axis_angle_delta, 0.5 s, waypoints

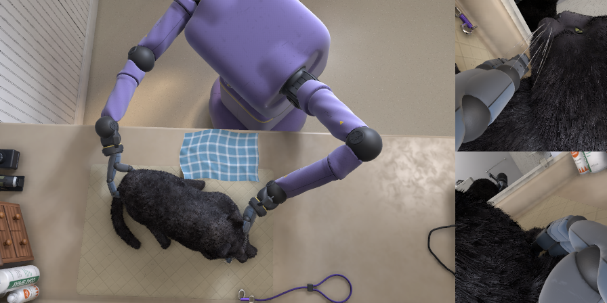R 757 106 54, -17 93 -32, 99 15 -8, 58, tips 9 3 104, 26 76 107, 7 76 107. L 643 395 109, 77 -62 17, -63 -69 34, 31, tips 51 -88 63, 26 -134 78, 7 -134 78. Camera 641 424 1199, -15 -17 -97, -73 68 0

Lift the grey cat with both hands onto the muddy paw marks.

right position: -0.3 1.0 0.2; rotation: 0.77 0.14 -0.62 0.9; gripper: 4.0; thumb: 0.8 1.6 0.1; index: 0.0 -1.1 -0.1; middle: 0.0 -0.6 0.0
left position: 0.6 -1.6 0.3; rotation: -0.64 -0.10 -0.76 2.7; gripper: 1.5; thumb: 0.1 -0.1 0.0; index: 0.0 0.4 0.5; middle: 0.0 0.7 0.8
